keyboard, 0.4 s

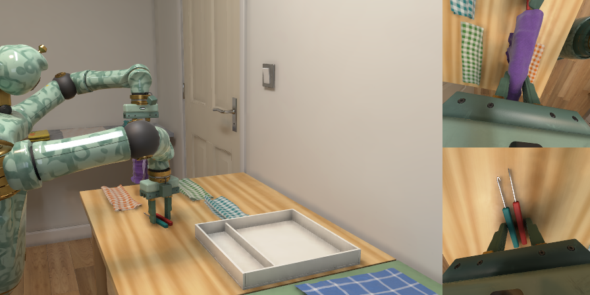R -189 506 1342, -1 100 0, 79 1 61, 40. L -273 309 1562, 1 99 -11, -92 -3 -40, 25. Base. Camera 521, 0 21 98, 100 1 0

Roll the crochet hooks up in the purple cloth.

R> f1 x3 L> x3
